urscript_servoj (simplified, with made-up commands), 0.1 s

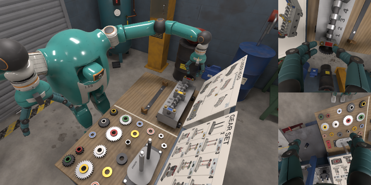R joints 125 85 -84 96 -62 107 131, 418 -319 1205, 0 0 -100, 0 100 0, 126, tips 0 -75 146, 12 74 147, -12 74 147. L joints 90 77 -73 63 -81 93 -153, 535 485 1019, 0 -1 -100, -93 -36 1, 40, tips 0 29 145, 12 -28 146, -12 -28 147. Torso joints 472. Base. Camera 845 -343 1629, -49 52 -70, 72 69 1
right: servoj([2.1864, 1.4846, -1.4623, 1.6704, -1.0822, 1.8693, 2.2789])
right: rq_move(0)
right: set_thumb([0.000, -0.075, 0.146])
right: set_index([0.012, 0.074, 0.147])
right: set_middle([-0.012, 0.074, 0.147])
left: servoj([1.5709, 1.3510, -1.2692, 1.0929, -1.4109, 1.6267, -2.6759])
left: rq_move(175)
left: set_thumb([0.000, 0.029, 0.145])
left: set_index([0.012, -0.028, 0.146])
left: set_middle([-0.012, -0.028, 0.147])
set_torso([0.472])
set_base([0.000, 0.000, 0.0000])

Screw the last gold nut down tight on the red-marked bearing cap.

right: servoj([2.1865, 1.4849, -1.4623, 1.6715, -1.0819, 1.8690, 2.2797])
left: servoj([1.5947, 1.4539, -1.2505, 1.2784, -1.3812, 1.6636, -2.3447])
left: rq_move(165)
left: set_thumb([0.000, 0.031, 0.145])
left: set_index([0.012, -0.030, 0.146])
left: set_middle([-0.012, -0.030, 0.147])
set_base([0.000, 0.000, 0.0001])
